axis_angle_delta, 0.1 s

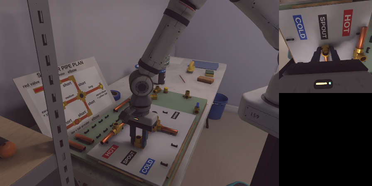R 531 -228 72, 0 0 -100, 52 -85 0, 32. Base. Camera 832 246 509, -49 -77 -40, -85 52 3

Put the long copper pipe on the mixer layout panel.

position: 0.0 0.0 1.6
